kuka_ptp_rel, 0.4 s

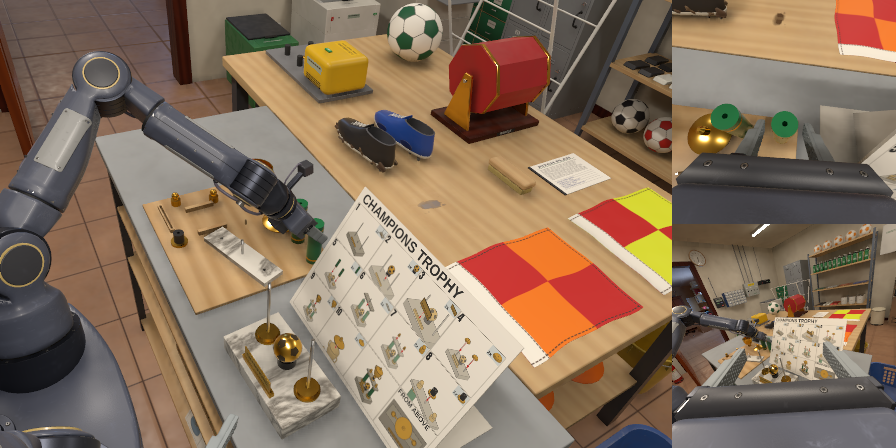R joints 19 -18 -45 120 58 92 64, 284 -343 358, 75 66 -7, 65 -75 -12, 110. L joints 27 48 46 99 76 -46 76, 625 184 104, 65 3 -76, 5 -100 0, 54. Torso joints 540. Base. Camera 155 -562 876, 44 62 -65, 86 -50 10

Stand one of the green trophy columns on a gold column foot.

R: PTP_REL {A1 0.02, A2 -0.06, A3 -0.02, A4 0.02, A5 -0.04, A6 0.04, A7 0.00}
L: PTP_REL {A1 -0.38, A2 2.43, A3 -1.42, A4 -1.52, A5 -2.10, A6 0.75, A7 0.74}
L: GRIP(13.8)
